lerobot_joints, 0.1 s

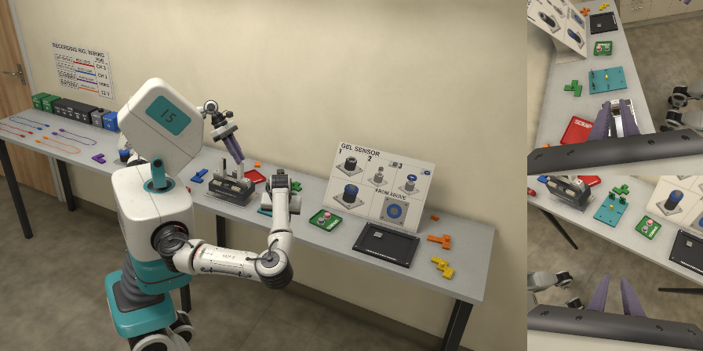R joints 106 53 -83 114 -77 78 9, 456 -132 211, 26 36 -90, 81 -58 0, 27. L joints 85 74 -63 87 -68 86 -40, 509 371 205, 31 -49 -82, -83 -56 2, 21. Torso joints 344. Base. Camera -181 -1257 1178, 38 77 -51, 90 -43 2
{"right_j1.pos": 105.6, "right_j2.pos": 52.7, "right_j3.pos": -82.7, "right_j4.pos": 113.9, "right_j5.pos": -77.3, "right_j6.pos": 78.2, "right_j7.pos": 9.3, "right_grip.pos": 21, "left_j1.pos": 84.6, "left_j2.pos": 74.2, "left_j3.pos": -63.1, "left_j4.pos": 87.0, "left_j5.pos": -68.4, "left_j6.pos": 85.7, "left_j7.pos": -40.2, "left_grip.pos": 16, "t1.pos": 343.8, "forward.pos": 0.0, "left.pos": 0.0, "turn_left.pos": 0.0}

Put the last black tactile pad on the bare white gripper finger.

{"right_j1.pos": 105.6, "right_j2.pos": 52.8, "right_j3.pos": -82.7, "right_j4.pos": 113.9, "right_j5.pos": -77.3, "right_j6.pos": 78.2, "right_j7.pos": 9.3, "right_grip.pos": 21, "left_j1.pos": 83.7, "left_j2.pos": 74.6, "left_j3.pos": -63.4, "left_j4.pos": 87.5, "left_j5.pos": -68.3, "left_j6.pos": 84.7, "left_j7.pos": -40.6, "left_grip.pos": 0, "t1.pos": 343.8, "forward.pos": 0.0, "left.pos": 0.0, "turn_left.pos": 0.0}
